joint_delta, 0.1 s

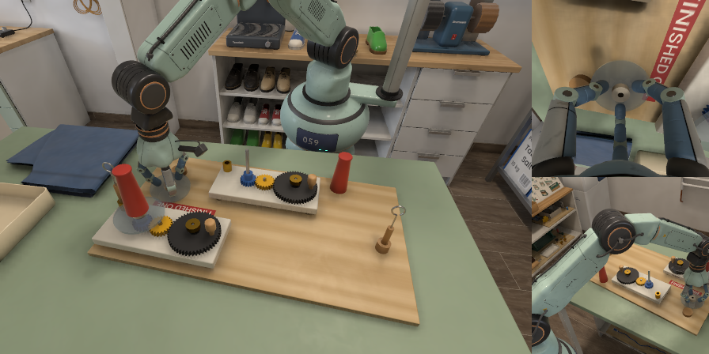R joints 26 41 74 -2 60 -8, 496 -287 858, -10 -8 -99, 95 -30 -8, 39, tips 0 -27 147, 24 14 147, -24 14 146. Torso joints 212. Base. Camera 924 84 1318, -73 -22 -65, -30 95 1

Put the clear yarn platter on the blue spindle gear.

R500500500500499500490t500506500i496498500m504498500 B500500500
